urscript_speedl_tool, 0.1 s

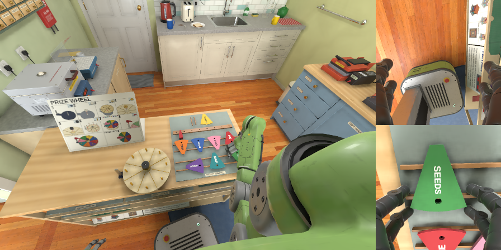R 297 738 386, 0 100 0, -99 0 -16, 81, tips 19 -49 147, 18 49 147, -18 48 147, -18 -48 147. L -414 927 -85, 0 100 0, -4 0 100, 126, tips 18 74 147, 18 -74 147, -18 -74 147, -18 74 147. Base. Head -20 52. Camera 1612, 2 79 62, 100 -2 0

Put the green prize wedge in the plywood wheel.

speedl(in_tool([0.000, 0.000, 0.000, 0.00, 0.00, 0.00]), a=5) # right
rq_move(103) # right
set_thumb([0.000, 0.044, 0.000]) # right
set_index([0.000, -0.042, 0.000]) # right
set_middle([0.000, -0.042, 0.000]) # right
set_ring([0.000, 0.042, 0.000]) # right
speedl(in_tool([0.000, 0.000, 0.000, 0.00, 0.00, 0.00]), a=5) # left
rq_move(0) # left
set_thumb([0.000, 0.000, 0.000]) # left
set_index([0.000, 0.000, 0.000]) # left
set_middle([0.000, 0.000, 0.000]) # left
set_ring([0.000, 0.000, 0.000]) # left
set_base([0.000, 0.000, 0.00])
set_head([0.00, 0.00])
